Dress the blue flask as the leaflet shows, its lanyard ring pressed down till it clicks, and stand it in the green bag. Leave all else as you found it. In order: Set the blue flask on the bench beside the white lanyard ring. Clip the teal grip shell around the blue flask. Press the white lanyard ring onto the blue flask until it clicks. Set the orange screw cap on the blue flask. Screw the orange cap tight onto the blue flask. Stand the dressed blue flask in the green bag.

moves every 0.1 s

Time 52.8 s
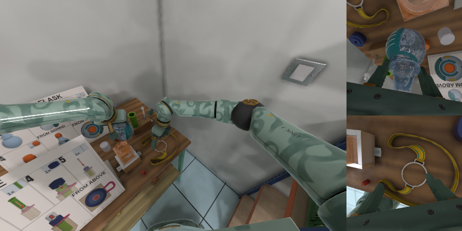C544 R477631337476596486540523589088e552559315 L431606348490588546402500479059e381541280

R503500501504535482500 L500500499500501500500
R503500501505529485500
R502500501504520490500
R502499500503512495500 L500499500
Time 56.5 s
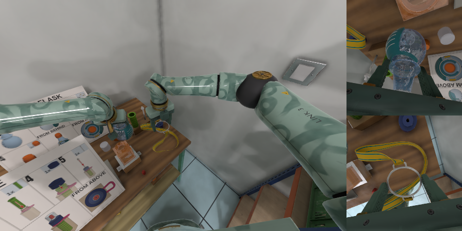C544 R484604343500600500584500554071e551539318 L431606348491588546402500480059e381541280

R504476502
R502488501
hold
hold
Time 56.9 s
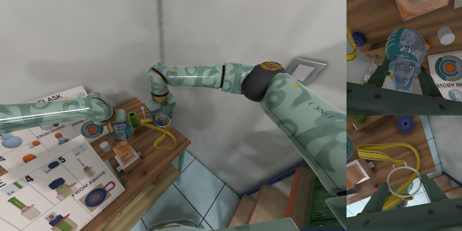C544 R485598344500600500584500554071e552535318 L431606348491588546402500480059e381541280

hold
hold
hold
hold
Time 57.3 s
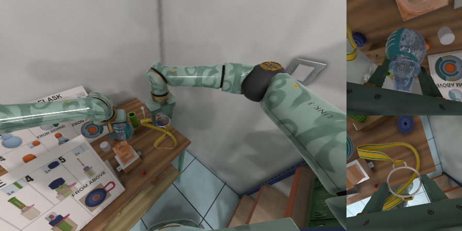C544 R485598344500600500584500554071e552535318 L431606348491588546402500480059e381541280

hold
hold
hold
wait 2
R503499496500504500500
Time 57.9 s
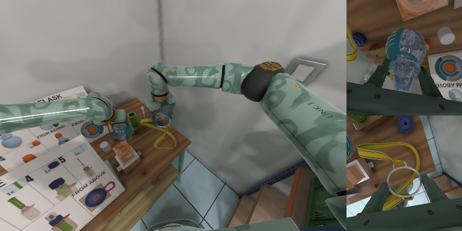C544 R485598344500600500584500554071e552535318 L431606348491588546402500480059e381541280

R505498491500508500500
R509497483500515500500 L501499499
R513497476500522500500 L502499499
R516496471500526501500 L508501500500504500500
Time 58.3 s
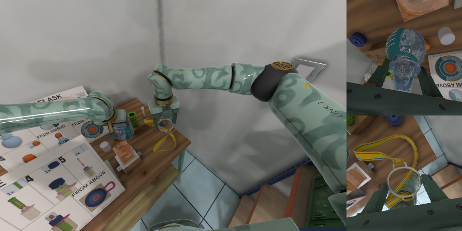C544 R489597336500600501595500531071e558535318 L432606348491588546402500481059e381541280

R518496469499528500500 L516504501499510500500
R518496469499529500500 L528507501498518500500
R517496469499529500500 L538509501498523500500
R518496468499529500500 L544511500499527499500
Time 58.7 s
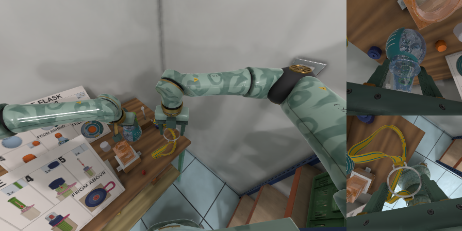C544 R496596325499600501600501494071e568537317 L442609348501590544400499504059e385543284

R518496469499529500500 L546511498500528499500
R517496468499529500500 L545511496501529499500e515509511
R517496468499529499500 L545511493502529498500e515509510
R518496469499529499500 L545511491503529498500
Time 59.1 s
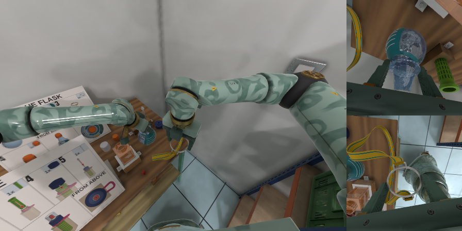C544 R504594310500600501586501449071e576540316 L464615347522589540413500549059e391548288

R518497469498529500500 L544511488504528498500
R516497471499527500500 L542510486505527497500
R514497474499523500500 L538509486505525497500
R510497481499517499500 L530509489505519497500
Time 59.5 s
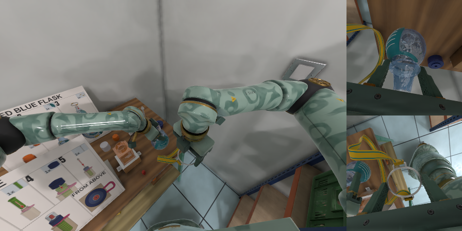C544 R511593299500600501561501421071e581543314 L481619342538586534437497578059e397554291

R506499489499510499500 L520509492503513498500
R502500495499504500500 L509508495
R500500498500501500500 L502507498501502500500
R500499499 L500505499
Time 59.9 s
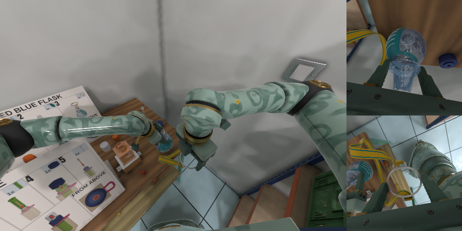C544 R512593297500600500556500417071e582544314 L485623340542585533444496583059e399557292

L500503500
L500501500
hold
hold
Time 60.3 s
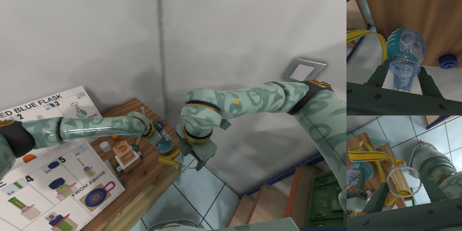C544 R512593297500600500556500417071e582544314 L485624340542584533444495583059e399558292

hold
hold
hold
hold
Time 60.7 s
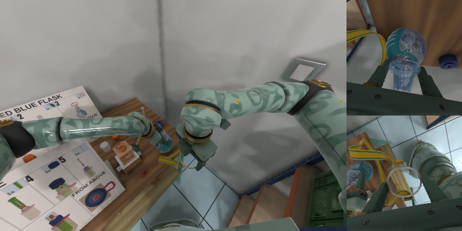C544 R512593297500600500556500417071e582544314 L485624340542584533444496583059e399558292

hold
hold
L500500500500500500531
hold
hold
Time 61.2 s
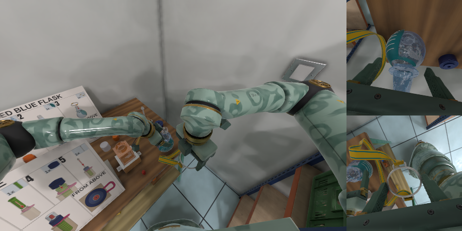C544 R512593297500600500556500417071e582544314 L485624340542584533444496582090e399558292

hold
hold
hold
hold
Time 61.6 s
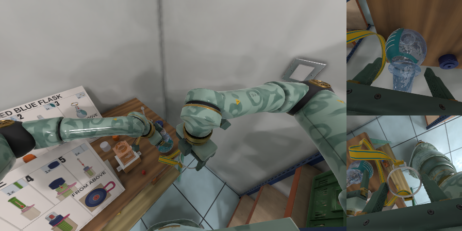C544 R512593297500600500556500417071e582544314 L485624340542584533444496583090e399558292

hold
hold
hold
hold
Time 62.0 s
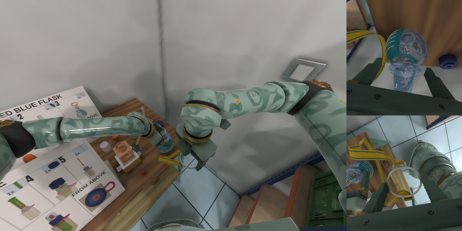C544 R512593297500600500556500417071e582544314 L485624340542584533444496583090e399558292

hold
hold
hold
hold
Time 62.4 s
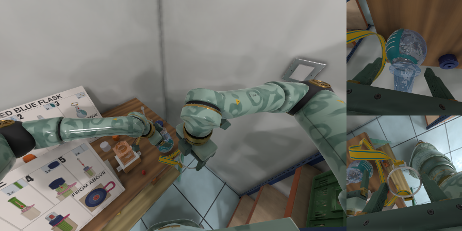C544 R512593297500600500556500417071e582544314 L485624340542584533444496583090e399558292

R498502505 L497494497
R494504511 L493487495
R488508520 L487478493499499500500
R483511529 L482473491498498500500
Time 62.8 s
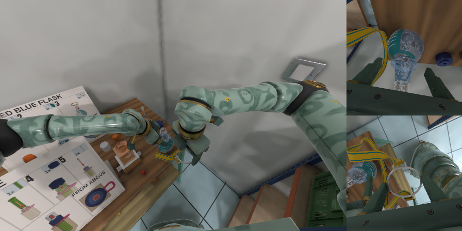C544 R508596304501600500556499417071e580545314 L481617338542585533443496582090e396554290

R481513535 L471473495496496502500
R479514537 L461477502493492504480
R478512537 L450481510490488506500
R478509536 L442485515488484508500
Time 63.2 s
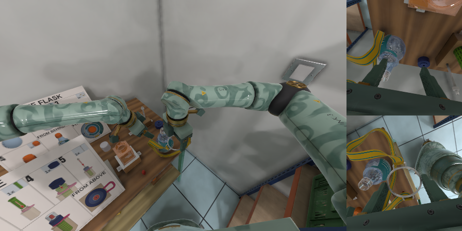C544 R500600317501600499557499418071e572546316 L466609339534589530435500576070e387545286

R478506536 L438487517488482509500
R477504535 L438488517488482509500e493478494
R478502533 L441490517489483509500
R479501530 L446493515491484509500
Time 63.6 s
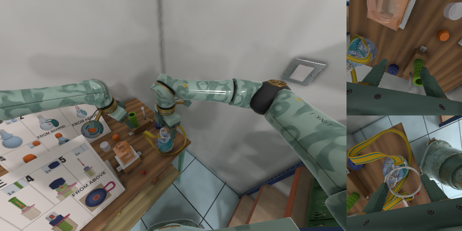C544 R490603333500600499556499417071e562546317 L438603347515597520416502554070e383537283

R484501523 L458498511494487507500
R490501515 L473500507496491505500
R495500507 L487501503
R499499502
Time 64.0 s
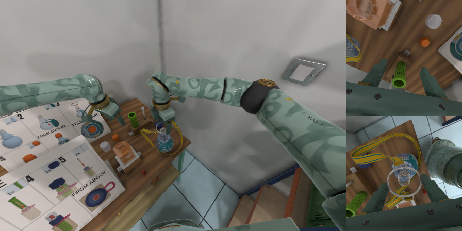C544 R486603339500600500556500417071e555546318 L428603349508598516411500545070e383535282

hold
hold
hold
hold
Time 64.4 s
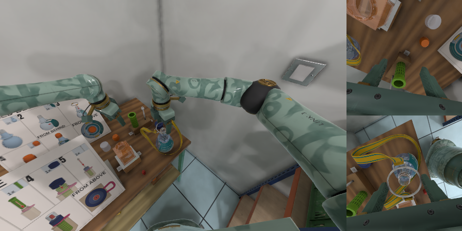C544 R486603339500600500556500417071e555546318 L428603349508598516411500545070e383535283

hold
hold
hold
hold
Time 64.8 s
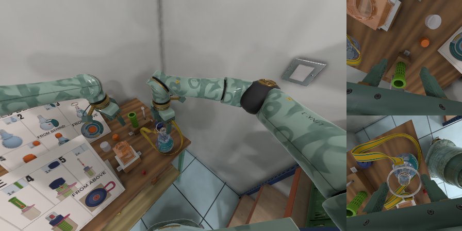C544 R486603339500600500556500417071e555546318 L428603349508598516411500545070e383535283

hold
hold
hold
R499502499
R498506499
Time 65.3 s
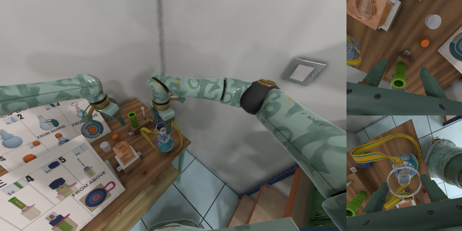C544 R486604339500600500556500417071e555546318 L428603349508598516411500545070e383535283

R498515499
R499523499
R500530498
R500532499
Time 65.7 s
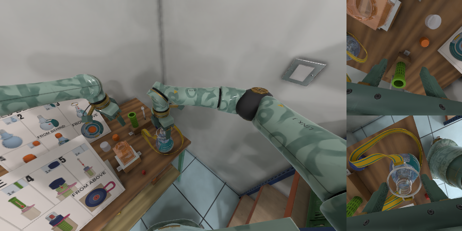C544 R485614339500600500556500417071e554551317 L428603349508598516411500545070e383535283

R500529499
R500523499
R500517499
R500513500
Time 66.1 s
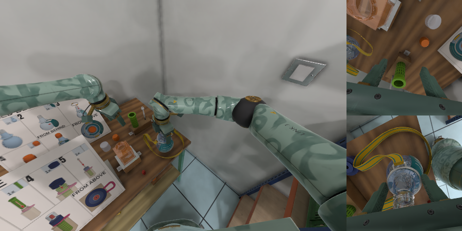C544 R485624339500600500556500417071e553558316 L428603349508598516411500545070e383535283

R500511499
R500509499
R500509499
R500510499
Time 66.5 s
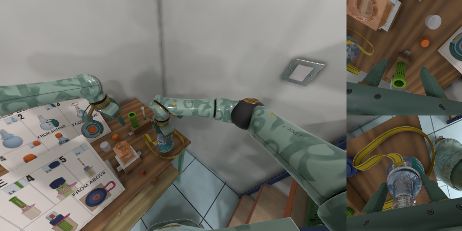C544 R485626339500600501556500417071e552559316 L428603350508598516411500545070e383535283

R500508499
R500506499
R500502499
R500498499
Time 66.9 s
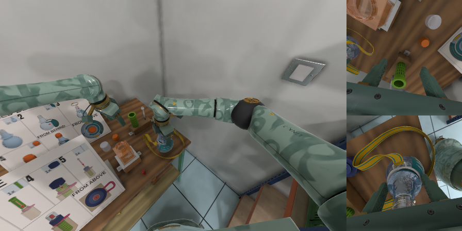C544 R485625339500600500556500417071e553559315 L428604349508598516411500545070e383535283

R500496499
R500495499
hold
hold
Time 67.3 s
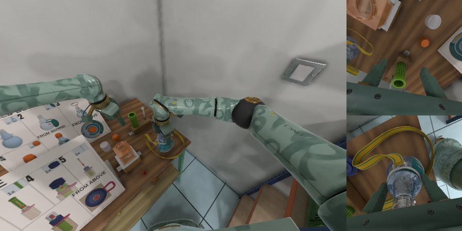C544 R485624339500600500556500417071e553558315 L428603349508598516411500545070e383535282

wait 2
R501501500
hold
R500502499500500500519
hold
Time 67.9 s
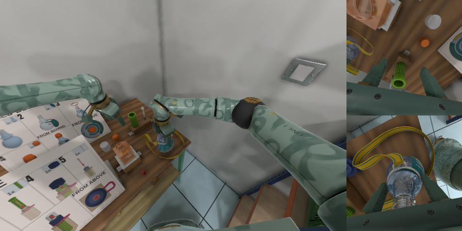C544 R485625339500600500556500417086e553559315 L428603349508598516411500545070e383535282

hold
hold
R500498500
R500491500
R500481500
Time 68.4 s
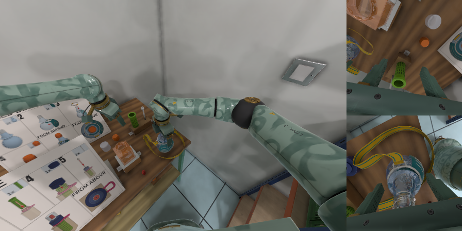C544 R485624339500600500556500417090e553558315 L428603349508598516411500545070e383535282

R501466500e504484504
R502455501 L499500500499499500496
R506454508499500501500 L493505501498495501500
R512460517497500503500 L486512503497490501500
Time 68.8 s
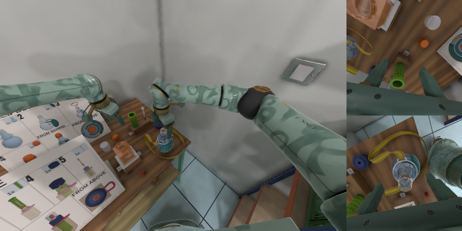C544 R486607340499600500556500417090e555549317 L427604350507599515409500542066e384535283

R521476531495501507500 L478525505496484501500
R529489542494501509500 L472537506495481501500
R533501546493501510500 L472545506496481502500
R531506543493501510500 L476546505497484502500
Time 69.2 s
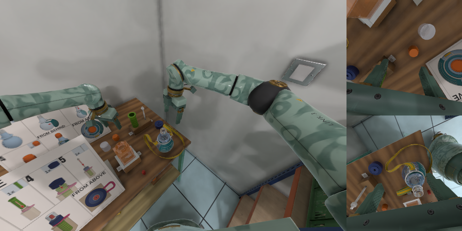C544 R497601356487599491556500417090e562547317 L416619352503600509402501518066e386542285

R523507532495501507500 L484535503498489502500
R515506521497500504500 L490522501499493501500
R507503509499500502500 L496510500
L498503500500499500500
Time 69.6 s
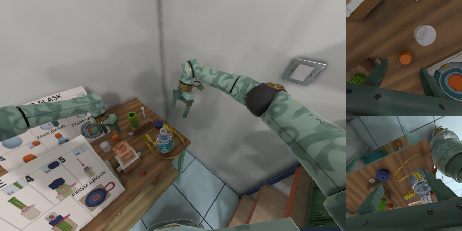C544 R504603366479597485555499417090e561548317 L411630353500600507400500507066e388548286

hold
hold
L500505500e502500502
L500512500500500500496
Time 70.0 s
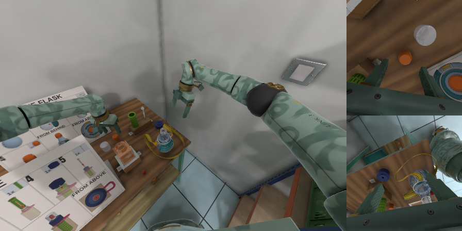C544 R504603366479597486555500417090e561548317 L411630353500600507400500506066e389548287

L499520500
L499523500501500500500
L499522500
L500519500
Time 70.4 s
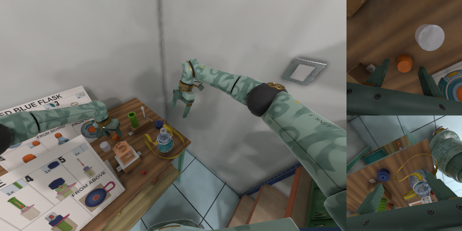C544 R504603366479597486555500417090e561548317 L411639353500600507400500506062e391553287

L501514499
L500508499500500500497
L500503499500500500497
hold
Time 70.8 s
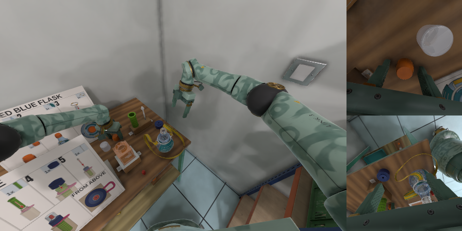C544 R504603366479597486555500417090e561548317 L411644353500600507400500506059e393556288

hold
hold
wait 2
L500500500500500500460
L500500500500500500460
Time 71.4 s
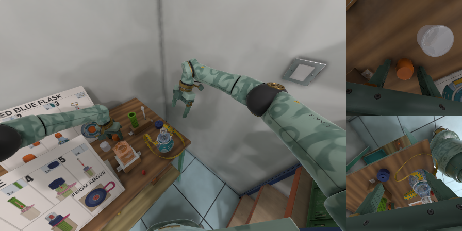C544 R504603366479597486555500417090e561548317 L411644353500600507400500506040e393556288

L500499500500500500460
L500499499500500500490
L500496499500500500490
L501491499500499500490
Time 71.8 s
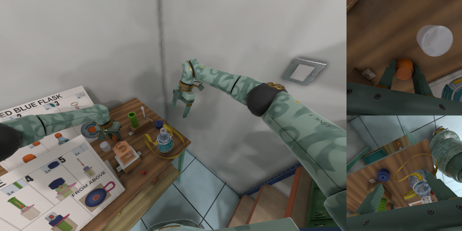C544 R504603366479597486555500417090e561548317 L411643353500600507400500506034e393556288

L506482498500497500500
L514473495500493500500
L526468492500488500500e498474504
L538467489499482500500
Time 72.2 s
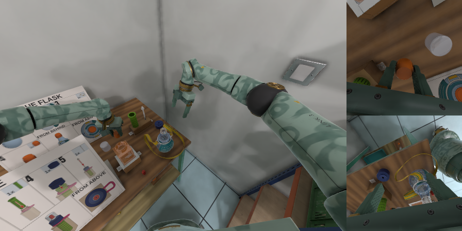C544 R504603366479597486555500417090e561548317 L419632351500600508400500493034e390549288

L546467487499478500500
L550470487499477500500
L551471488499476500500
L552471489499476501500
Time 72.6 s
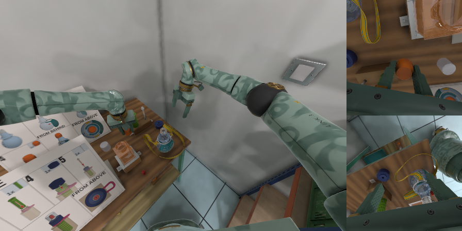C544 R504603366479597486555500417090e561548317 L440619346498600506409500459034e396538292

L552471489499476501500
L552471491499476500500
L552471492500476500500
L551472494500476501500
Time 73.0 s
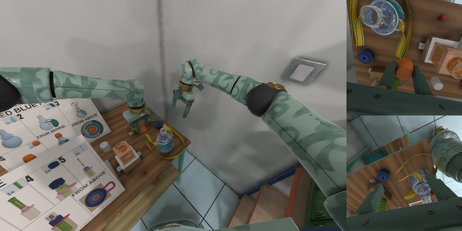C544 R504603366479597486555500417090e561548317 L462607343495600504428500430034e410527298

L551475495500476501500
L550480496501477500500
L542488496501481500500
L529495497501487500500
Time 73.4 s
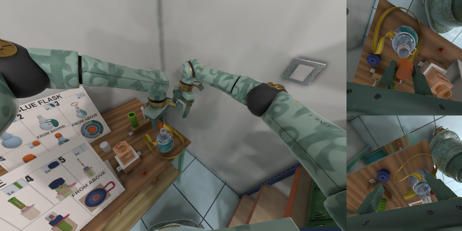C544 R504603366479597486555500417090e561548317 L481600341493600503453499412034e428520301

L517498499501493500500
L507499500
hold
hold
L500501499e503497500
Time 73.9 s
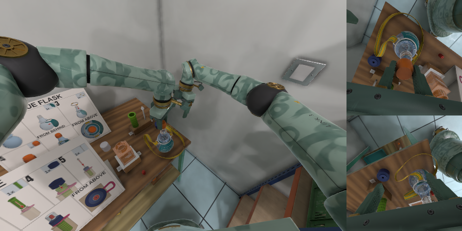C544 R504603366479597486555500417090e561548317 L484600341494600503456500410034e432520301

L501503498e503499500
L502506497
L502508497
L501508498
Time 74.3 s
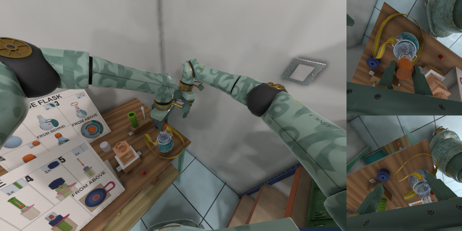C544 R504603366479597486555500417090e561548317 L485603340493600503456500410034e433520301

L501507499
L501507499
L500506499
L500505499
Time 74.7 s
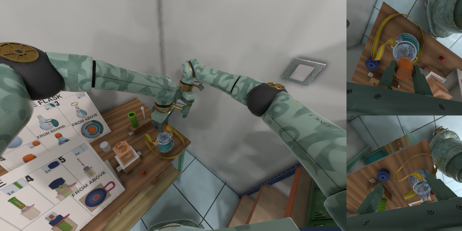C544 R504603366479597486555500417090e561548317 L485605340493600503456500410034e434522302

L500506499
hold
hold
L500504499
L500501499
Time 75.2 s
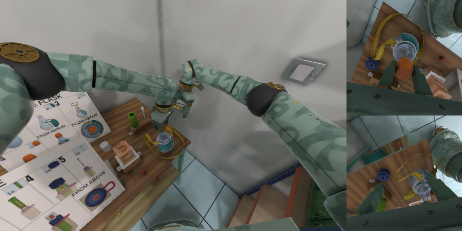C544 R504603366479597486555500417090e561548317 L485605340493600503456500410034e434522302

L500497500
L500493500
L500491499
L500493499500499500500
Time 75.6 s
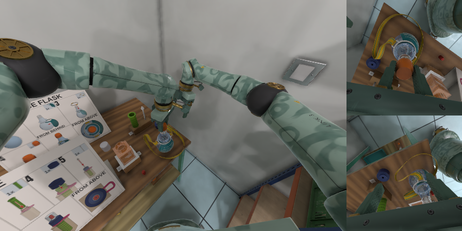C544 R504603366479597486555500417090e561548317 L485602340494600503456500410034e433520302

hold
L500498500
hold
hold
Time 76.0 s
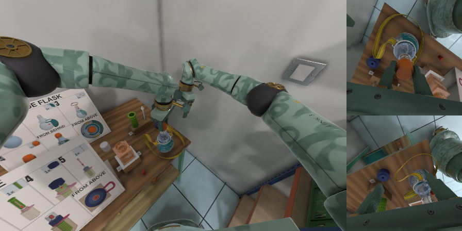C544 R504603366479597486555500417090e561548317 L485602340494600503457500410034e433520301

L499501499498500497500
L499502500497500493500
L498504501495500490500
L499505500495500489500
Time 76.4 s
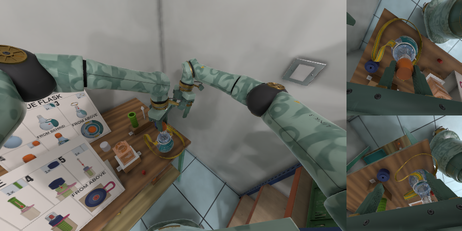C544 R504603366479597486555500417090e561548317 L485603341504600498456500410034e429523302

L499505499496500492500
L500504499
L501503499
L502502498
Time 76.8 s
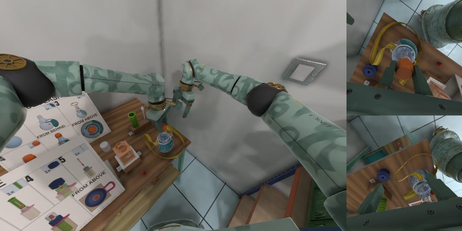C544 R504603366479597486555500417090e561548317 L485605340509599495456500410034e426526302

L503502498
L503502498501500502500
L502503499503500506500
L502501499505500508500
